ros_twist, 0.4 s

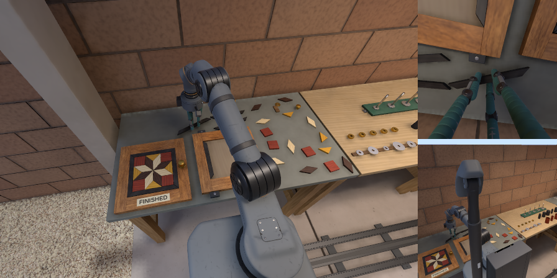R 686 117 33, 0 0 -100, -81 59 0, 30. Base. Head -10 52. Camera 15 156 766, 61 -11 -79, -17 -99 0

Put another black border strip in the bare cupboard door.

twist: {linear: {x: -0.152, y: -0.070, z: 0.063}, angular: {x: -0.02, y: 0.01, z: -0.21}}
gripper: {position: 0.024}
cmd_vel: {linear: {x: 0.000, y: 0.000}, angular: {z: 0.000}}
head: {pan: 0.00, tilt: 0.00}
